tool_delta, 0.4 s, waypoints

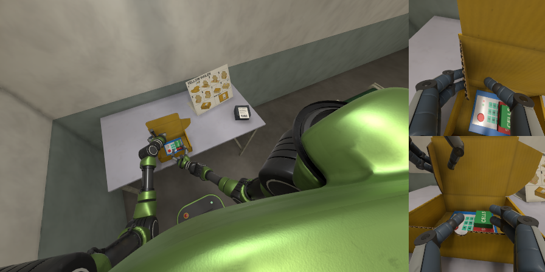R -191 883 405, -46 12 88, 87 -11 48, 45, tips 0 -31 145, 12 30 147, -12 31 147. L -321 799 458, -41 65 64, 84 1 54, 32, tips 0 21 144, 12 -29 146, -12 -26 146. Base. Camera 972, 0 87 50, 100 0 0

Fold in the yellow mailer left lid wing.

R483501497499499498508t500490501i500500500m500497500 L505544524455509536504t500505502i500502500m500501501 B500500500
